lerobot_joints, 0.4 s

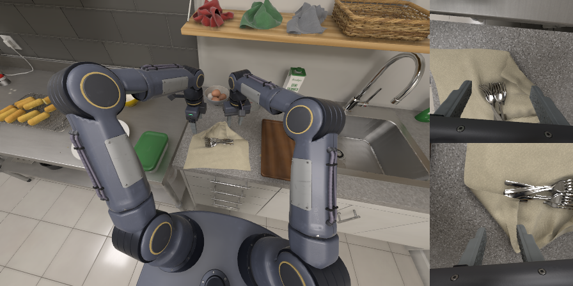R joints -25 59 3 57 -21 75 13, 573 26 88, 0 0 -100, -37 93 0, 42. L joints -5 31 5 86 -24 68 -70, 509 190 118, 0 0 -100, 100 1 0, 82. Torso joints 541. Base. Head 11 54. Camera 46 15 636, 58 12 -81, 20 -98 0
{"right_j1.pos": -25.4, "right_j2.pos": 58.5, "right_j3.pos": 3.2, "right_j4.pos": 56.5, "right_j5.pos": -21.5, "right_j6.pos": 75.3, "right_j7.pos": 13.2, "right_grip.pos": 38, "left_j1.pos": -5.2, "left_j2.pos": 31.0, "left_j3.pos": 4.8, "left_j4.pos": 86.4, "left_j5.pos": -24.2, "left_j6.pos": 67.8, "left_j7.pos": -70.0, "left_grip.pos": 75, "t1.pos": 541.3, "forward.pos": 0.0, "left.pos": 0.0, "turn_left.pos": 0.0, "pan.pos": 11.4, "tilt.pos": 53.7}

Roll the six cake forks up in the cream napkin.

{"right_j1.pos": -26.5, "right_j2.pos": 55.8, "right_j3.pos": 0.5, "right_j4.pos": 61.4, "right_j5.pos": -19.0, "right_j6.pos": 72.8, "right_j7.pos": 26.2, "right_grip.pos": 38, "left_j1.pos": -5.2, "left_j2.pos": 31.0, "left_j3.pos": 4.8, "left_j4.pos": 86.3, "left_j5.pos": -24.2, "left_j6.pos": 67.8, "left_j7.pos": -70.0, "left_grip.pos": 75, "t1.pos": 541.2, "forward.pos": 0.0, "left.pos": 0.2, "turn_left.pos": 0.0, "pan.pos": 11.4, "tilt.pos": 53.7}
